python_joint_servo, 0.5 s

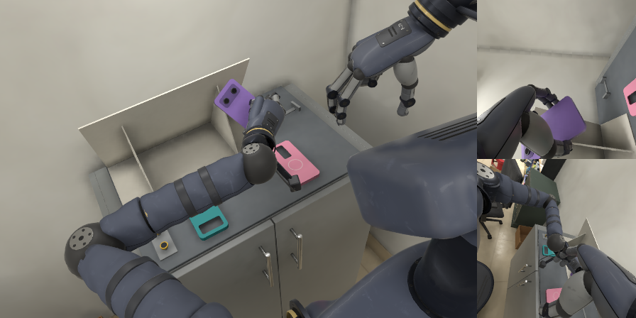R joints 116 41 -53 115 -58 91 -157, 308 -80 368, 0 -1 -100, 37 93 -1, 77, tips 15 1 124, 24 93 125, 6 93 126, -10 40 66, -22 39 59. L joints 84 35 -81 124 13 -65 29, 573 13 191, 84 10 -54, -36 83 -41, 65, tips 16 -7 124, 24 -87 126, 6 -87 125, -10 -43 56, -22 -42 51. Torso joints 655. Base. Camera -39 222 739, 67 -16 -72, -35 -93 -12
right.servo_j([2.017, 0.715, -0.924, 2.010, -1.012, 1.584, -2.739])
right.gripper.move(0.077)
right.move_thumb(0.015, 0.001, 0.124)
right.move_index(0.024, 0.093, 0.125)
right.move_middle(0.006, 0.093, 0.126)
right.move_ring(-0.010, 0.040, 0.066)
right.move_little(-0.022, 0.039, 0.059)
left.servo_j([1.458, 0.606, -1.419, 2.162, 0.235, -1.137, 0.504])
left.gripper.move(0.065)
left.move_thumb(0.016, -0.007, 0.124)
left.move_index(0.024, -0.087, 0.126)
left.move_middle(0.006, -0.087, 0.125)
left.move_ring(-0.010, -0.043, 0.056)
left.move_little(-0.022, -0.042, 0.051)
torso.move(0.655)
base.move(0.000, 0.000, 0.000)

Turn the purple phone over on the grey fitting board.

right.servo_j([2.012, 0.719, -0.925, 2.020, -1.015, 1.578, -2.737])
right.move_index(0.024, 0.092, 0.125)
right.move_middle(0.006, 0.092, 0.126)
right.move_little(-0.021, 0.039, 0.059)
left.servo_j([1.534, 0.588, -1.347, 2.070, 0.861, -1.179, 0.493])
left.gripper.move(0.050)
left.move_thumb(0.017, -0.040, 0.118)
left.move_index(0.023, -0.071, 0.125)
left.move_middle(0.006, -0.071, 0.123)
torso.move(0.658)
